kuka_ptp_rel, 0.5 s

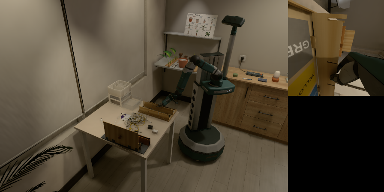R joints 84 50 113 -49 -61, 103 -628 70, -46 -67 -58, 77 -63 12, 0, tips 15 40 124, 17 53 126, 6 45 63. Torso joints 583. Base. Camera 1677 -1129 1151, -84 19 -51, 22 98 0

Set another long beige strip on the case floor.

PTP_REL {A1 0.20, A2 -0.04, A3 0.02, A4 0.02, A5 -0.07}
